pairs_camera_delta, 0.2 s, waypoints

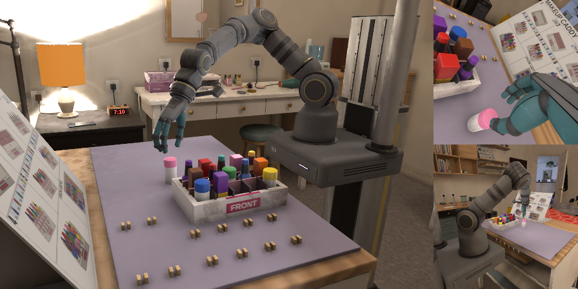R -107 0 833, -2 95 31, -57 24 -78, 37, tips 12 21 105, 18 70 106, 3 70 105. Base. Camera 377, 2 -95 -32

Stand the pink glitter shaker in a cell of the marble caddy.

position x=-3 y=+7 z=+7 rotation rx=+0.2 ry=+0.0 rz=+0.0 grip=+1 thumb thumb_x=+1 thumb_y=-1 thumb_z=+0 index index_x=+0 index_y=+0 index_z=+0 middle middle_x=+0 middle_y=+1 middle_z=+0 | base forward=+0 left=+0 turn_left=+0.0
